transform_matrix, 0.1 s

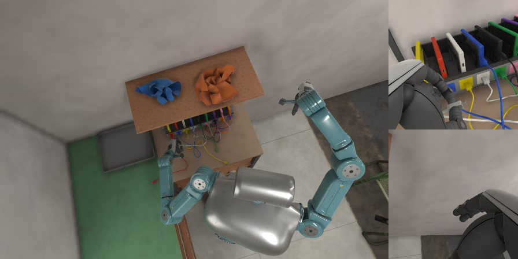R 472 -23 654, 0 0 -100, 100 0 0, 96, tips 15 -12 123, 21 106 124, 4 106 125. L 223 482 121, 34 -36 -87, -73 -69 0, 0, tips 18 -37 106, 19 -56 108, 7 -45 63. Base. Camera -89 114 1653, 27 21 -94, 39 -92 -9
right matrix: -0.001 1.000 -0.003 0.472 1.000 0.001 -0.002 -0.023 -0.002 -0.003 -1.000 0.654; gripper: 0.096; thumb: 0.015 -0.012 0.123; index: 0.021 0.106 0.124; middle: 0.004 0.106 0.125
left matrix: 0.596 -0.726 0.344 0.223 -0.627 -0.688 -0.365 0.482 0.502 0.001 -0.865 0.121; gripper: 0.000; thumb: 0.018 -0.037 0.106; index: 0.019 -0.056 0.108; middle: 0.007 -0.045 0.063
base: 0.000 0.000 0.000

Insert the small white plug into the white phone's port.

left matrix: 0.756 -0.486 0.438 0.240 -0.419 -0.874 -0.246 0.488 0.502 0.002 -0.865 0.119; thumb: 0.019 -0.044 0.103; index: 0.020 -0.049 0.105
